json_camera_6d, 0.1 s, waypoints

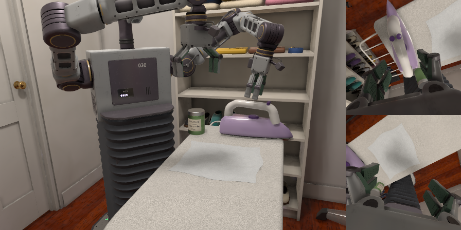R 74 -126 819, 4 96 28, -92 15 -37, 112. L 323 -88 1058, -14 92 37, -47 26 -84, 75. Camera 1283, -4 -96 -28
{"right": {"position": [0.074, -0.126, 0.819], "rotation": [0.391, 0.244, -0.887, -0.919, 0.146, -0.365], "gripper": 0.112}, "left": {"position": [0.323, -0.088, 1.058], "rotation": [0.868, 0.297, -0.397, -0.474, 0.264, -0.840], "gripper": 0.075}}

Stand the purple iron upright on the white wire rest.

{"right": {"position": [0.074, -0.126, 0.820], "rotation": [0.391, 0.243, -0.888, -0.919, 0.147, -0.365], "gripper": 0.112}, "left": {"position": [0.324, -0.087, 1.059], "rotation": [0.868, 0.297, -0.397, -0.474, 0.264, -0.840], "gripper": 0.075}}
